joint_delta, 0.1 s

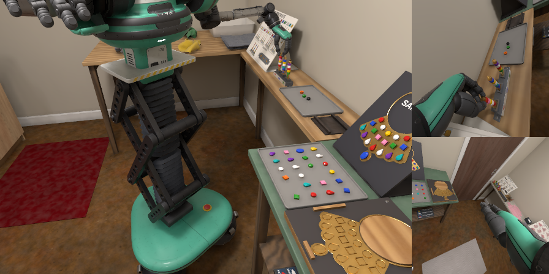R joints 66 111 -33 127 103 -76 25, 342 -377 1263, 0 0 -100, 100 0 0, 30, tips 55 104 74, 27 143 97, 5 153 102, -18 145 97, -40 123 85. L joints -47 36 76 71 89 -74 -67, 60 727 918, 0 0 -100, -99 -12 0, 4, tips 14 -37 124, 21 -60 126, 4 -51 124, -13 -50 122, -28 -52 109. Torso joints 353. Base. Camera 799 -507 1334, -62 57 -55, 70 72 -4

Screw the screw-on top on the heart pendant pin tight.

R500499501500499499501499i500500500m500500499r500500500l500500500 L515579482378545399312496t503489497i500510497m500499501r500500500l500500500 B500500500
